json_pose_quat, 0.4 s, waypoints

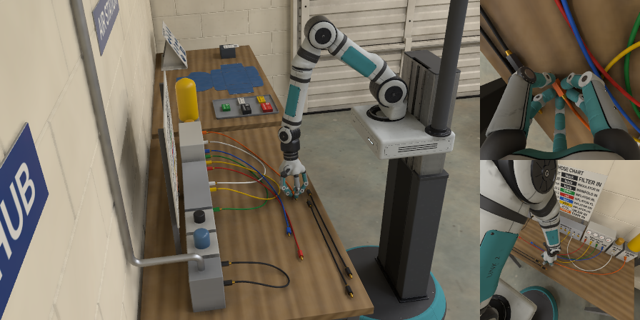R 432 32 17, -3 20 -98, 12 -97 -21, 26, tips 0 -26 145, 15 -5 142, 11 15 143, -11 15 143, -15 -5 142. Base. Camera 804 1660 1118, -9 -87 -49, -99 13 -5
{"arm": {"position": [0.432, 0.032, 0.017], "rotation": [0.103, -0.993, -0.061, 0.008], "gripper": 0.026, "thumb": [0.000, -0.026, 0.145], "index": [0.015, -0.005, 0.142], "middle": [0.011, 0.015, 0.143], "ring": [-0.011, 0.015, 0.143], "little": [-0.015, -0.005, 0.142]}, "base": [0.000, 0.000, 0.000]}

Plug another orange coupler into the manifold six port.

{"arm": {"position": [0.433, 0.028, 0.025], "rotation": [0.271, -0.960, -0.060, 0.018], "gripper": 0.005, "thumb": [0.000, -0.021, 0.143], "index": [0.014, -0.004, 0.142], "middle": [0.008, 0.011, 0.141], "ring": [-0.008, 0.010, 0.142], "little": [-0.013, -0.004, 0.142]}}
